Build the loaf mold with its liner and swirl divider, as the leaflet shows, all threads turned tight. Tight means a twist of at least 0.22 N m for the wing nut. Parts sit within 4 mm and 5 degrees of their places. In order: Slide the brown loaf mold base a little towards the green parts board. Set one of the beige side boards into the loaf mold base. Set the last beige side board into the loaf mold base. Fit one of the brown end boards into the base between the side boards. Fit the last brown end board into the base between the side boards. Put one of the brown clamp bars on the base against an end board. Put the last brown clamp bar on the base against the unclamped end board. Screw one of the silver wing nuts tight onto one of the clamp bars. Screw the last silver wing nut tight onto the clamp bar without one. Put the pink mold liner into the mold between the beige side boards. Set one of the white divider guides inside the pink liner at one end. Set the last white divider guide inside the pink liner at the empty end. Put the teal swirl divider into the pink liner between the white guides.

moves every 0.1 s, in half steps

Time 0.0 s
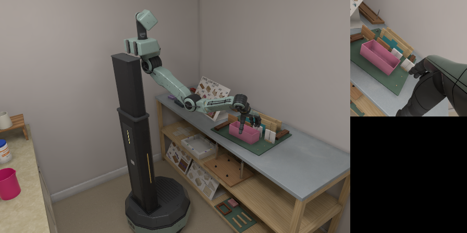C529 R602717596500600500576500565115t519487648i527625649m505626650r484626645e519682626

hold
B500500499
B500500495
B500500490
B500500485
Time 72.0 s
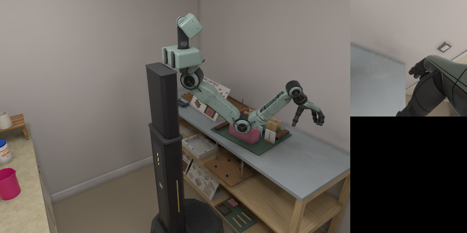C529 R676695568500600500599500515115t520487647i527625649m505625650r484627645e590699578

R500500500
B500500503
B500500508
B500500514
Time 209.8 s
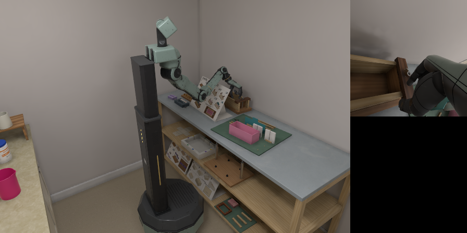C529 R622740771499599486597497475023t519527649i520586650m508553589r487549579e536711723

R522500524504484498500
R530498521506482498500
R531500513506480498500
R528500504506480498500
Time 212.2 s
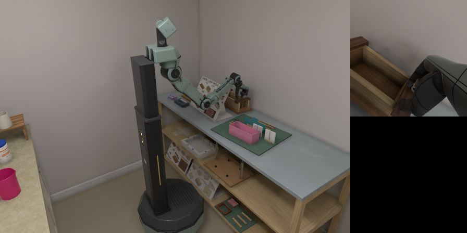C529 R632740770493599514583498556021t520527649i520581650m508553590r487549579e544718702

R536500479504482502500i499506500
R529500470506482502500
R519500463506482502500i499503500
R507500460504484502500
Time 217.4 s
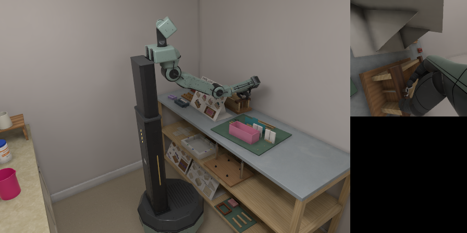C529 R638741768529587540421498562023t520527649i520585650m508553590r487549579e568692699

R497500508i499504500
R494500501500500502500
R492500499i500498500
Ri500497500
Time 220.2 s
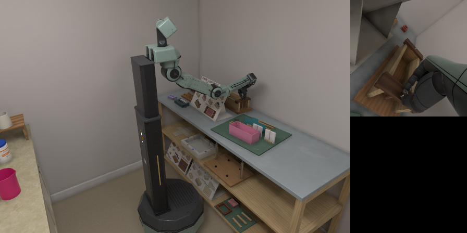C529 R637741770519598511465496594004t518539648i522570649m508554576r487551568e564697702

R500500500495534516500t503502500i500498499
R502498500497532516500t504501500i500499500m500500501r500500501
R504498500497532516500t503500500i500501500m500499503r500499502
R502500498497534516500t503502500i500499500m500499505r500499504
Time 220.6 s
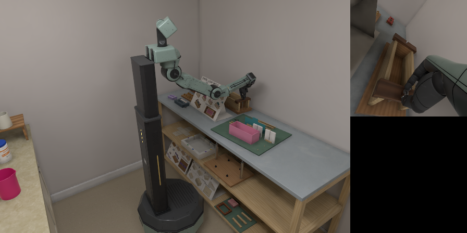C529 R637741770508600505490496599006t516537648i522571649m509553577r487551569e563698703

R502500498499534514500t503501500m500499505r500499504
R502500500499534512500i499500500m500500505r500499504
R502500498499534512500m499500504r500499504
R502500498501534510500t504501500m499500504
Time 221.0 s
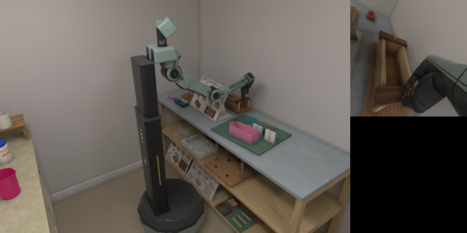C529 R637741769499600504516496599006t515537648i522572650m508553584r487549574e561701702

R502500498501536508500i499503500r500499503
R502500498502536506500m500500502
R502500498502536504500t505500500m500500502r500500502
R502500498502536504500i499503501
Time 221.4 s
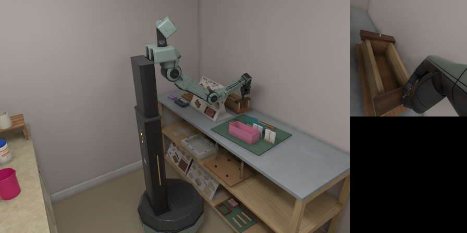C529 R637741769496600507542496591007t514537648i522573649m508552587r487549577e557706701

R502500498502536504500
R502500498502536502500
R500500498500536500500
R500500498498536500500t506501501m500500501
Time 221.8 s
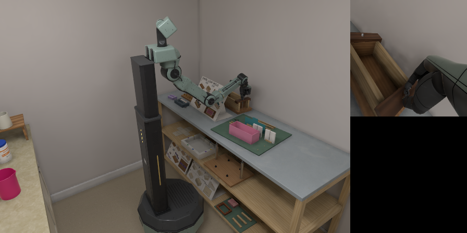C529 R637741769496600509564496577007t512536648i522573650m508552587r487549577e551712701

R502500498498534500500
R502500498500528500500
R502500498500518500500r500500501
R502502498498510500500
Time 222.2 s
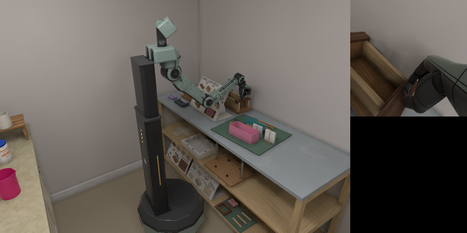C529 R637741770498600509576496565007t511536648i522573650m508552588r487549578e548715702

hold
hold
R502500496500488500500
R502500496500474500500
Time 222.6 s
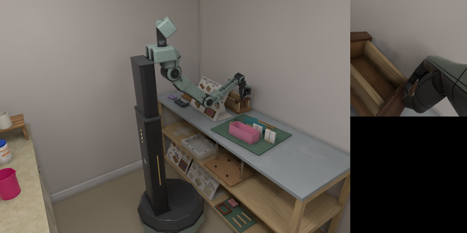C529 R637741770498600509572496570007t513536648i522573650m508552588r487549578e548714702

R504502496500466500500t508500500
R504502498500466500500t506499500i498504500m500500501r500500501
R502500498500480502500t505498500m500500502
R500500500i499505501
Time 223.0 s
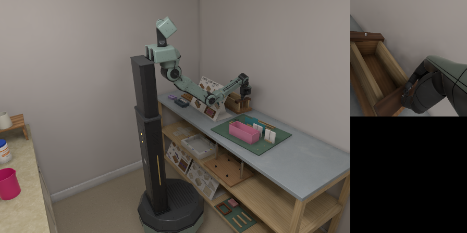C529 R638741769496600508557496582009t517535648i521575650m508552589r487549579e553711701

Ri499504501
Rt503499501i499504501
R500496500t503501501i500499500
R500474502t502501500
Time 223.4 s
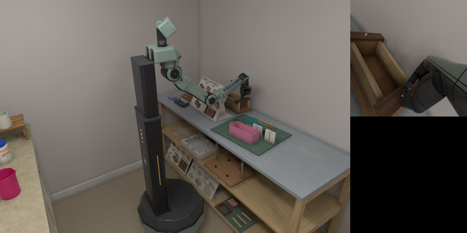C529 R638741769495600508557497582012t518534649i521578651m508552590r487549579e553710701

R496454496t502508498i501491498m500500498r500500499
R487454463504504502500t502514496i502486496m500499496r500500496
R476472428507508509500t501514497i502487496
R468496403509512511500t501510497i501491497m500500496r500500497
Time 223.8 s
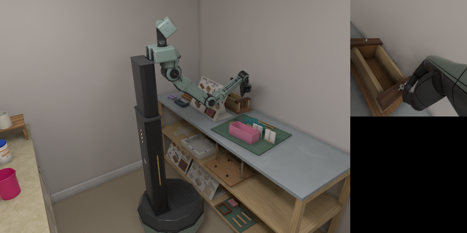C529 R634732759493599512561495579000t520547646i523564647m508552586r487549576e552713697

R465518391511514513500t499492503i498509503m500501503r500499504
R463536387511512513500m500500503
R461542386511512513500m500500503
R461548390511514513500m500500502
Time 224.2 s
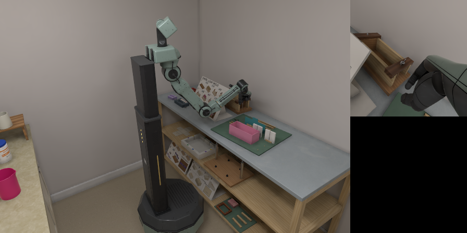C529 R625739735487597522570493572004t519539649i521573650m508552589r487548580e542725683

R476536428507508509500
R492516473502502504500
hold
hold
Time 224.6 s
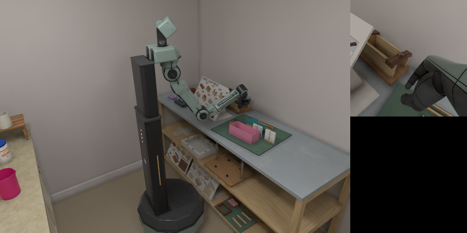C529 R623743729485596524572493570005t519538649i521573650m508552590r487548580e537729677

hold
hold
R497480492
R493470483502502502500
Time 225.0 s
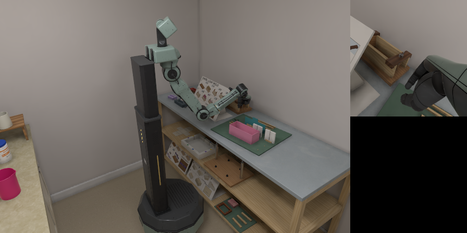C529 R623740728485596524572493569005t519538649i521573650m508552590r487548580e538729677

R487504461506506504500
R481552444507506507500
R484574453506506504500
R492576473
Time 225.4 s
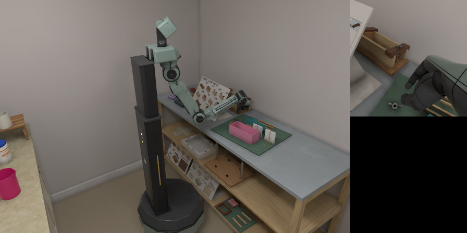C529 R619751718483594529575493566005t519538649i521573650m508552590r487548580e531733672

R497562492
R498540500
R498518500500500500500
hold
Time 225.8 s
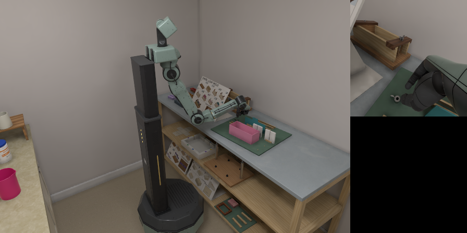C529 R619758718483594529575493566005t519538649i521573650m508552590r487548580e528734672

hold
hold
R502510500
R504522500
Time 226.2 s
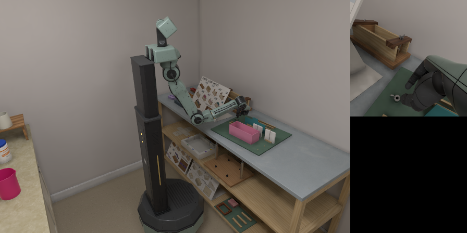C529 R619760718483594529575493566005t519538649i521573650m508552590r487548580e528735672

R502532500
R500536500
R500532500
R500524500
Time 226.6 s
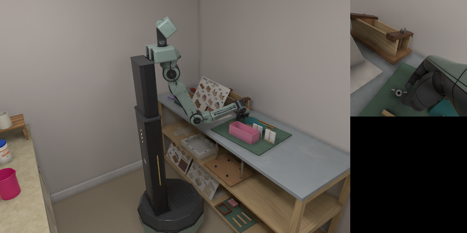C529 R619767718482594529575493566005t519538649i521573650m508552590r487548580e526735672

R500514500
hold
hold
Rt500503500i500499500
Rt500506500i500496500
